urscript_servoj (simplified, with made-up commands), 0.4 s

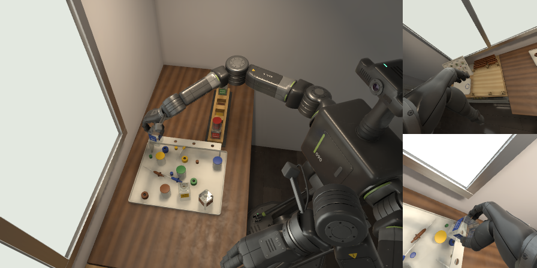R joints 92 53 -97 75 57 -68 68, 607 -434 216, 0 -1 -100, 79 -62 1, 45, tips 15 16 124, 23 76 125, 6 76 125, -10 42 56, -21 40 51. L joints 110 39 -55 87 74 -113 40, 479 235 561, 0 0 -100, -100 0 0, 96, tips 15 12 123, 21 -106 124, 4 -106 125, -13 -107 122, -28 -104 102. Torso joints 354. Base. Camera 618 339 1154, -17 -59 -79, -96 28 0
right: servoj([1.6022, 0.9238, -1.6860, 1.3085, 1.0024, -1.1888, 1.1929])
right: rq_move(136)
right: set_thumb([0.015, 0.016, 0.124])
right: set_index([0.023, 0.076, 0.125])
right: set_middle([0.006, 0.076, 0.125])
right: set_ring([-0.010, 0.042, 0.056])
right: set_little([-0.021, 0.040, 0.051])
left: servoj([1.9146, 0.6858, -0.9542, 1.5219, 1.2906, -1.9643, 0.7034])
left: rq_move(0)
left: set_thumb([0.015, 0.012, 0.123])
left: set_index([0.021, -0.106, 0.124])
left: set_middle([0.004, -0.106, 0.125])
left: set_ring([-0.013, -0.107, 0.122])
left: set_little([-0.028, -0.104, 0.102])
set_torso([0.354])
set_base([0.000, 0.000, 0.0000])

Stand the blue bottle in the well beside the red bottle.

right: servoj([1.6064, 1.2413, -1.6498, 1.6069, 1.0122, -1.1678, 1.0906])
right: rq_move(176)
right: set_thumb([0.016, 0.037, 0.120])
right: set_index([0.022, 0.065, 0.123])
right: set_middle([0.006, 0.064, 0.122])
left: servoj([1.9126, 0.6860, -0.9552, 1.5214, 1.2896, -1.9628, 0.7026])
set_base([0.000, 0.000, 0.0001])
